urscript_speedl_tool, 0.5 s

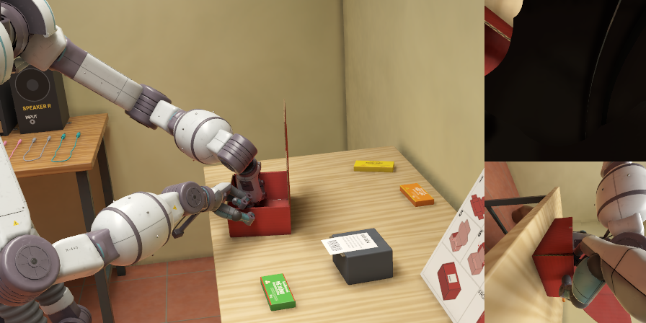R -30 758 1632, 82 56 11, 0 -20 98, 0, tips 25 46 133, 27 71 136, 9 56 79. L -12 758 1870, 34 19 92, 1 -98 20, 11, tips 24 -35 134, 26 -79 133, 9 -54 93. Base. Camera 823, -3 35 94, 100 8 0

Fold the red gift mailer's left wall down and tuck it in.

speedl(in_tool([0.000, 0.000, 0.000, 0.00, 0.00, 0.00]), a=5) # right
rq_move(255) # right
set_thumb([-0.001, -0.002, 0.002]) # right
set_index([0.000, 0.000, 0.000]) # right
set_middle([0.000, 0.000, 0.000]) # right
speedl(in_tool([0.000, 0.007, -0.001, 0.02, 0.00, -0.01]), a=5) # left
rq_move(204) # left
set_thumb([0.000, -0.002, -0.002]) # left
set_index([0.000, 0.000, -0.002]) # left
set_middle([0.000, 0.000, 0.000]) # left
set_base([0.000, 0.000, 0.000])
